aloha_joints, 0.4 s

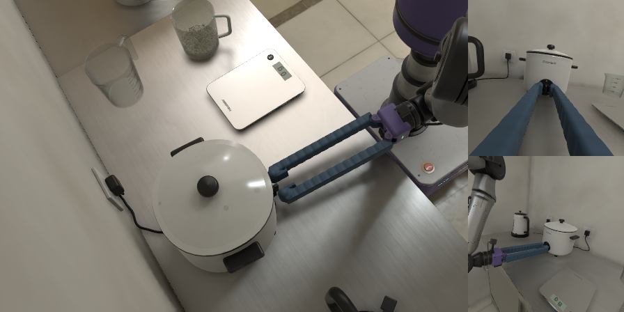R joints 54 80 132 -134 109 21, 207 -708 954, -11 -99 -9, -99 11 3, 26. Torso joints 309. Camera 556 -914 1979, -42 13 -90, 53 84 -12
[0.937, 1.400, 2.312, -2.347, 1.895, 0.370, 0.14, 0.309]

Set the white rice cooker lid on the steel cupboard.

[0.901, 1.374, 2.321, -2.299, 1.843, 0.369, 0.14, 0.309]
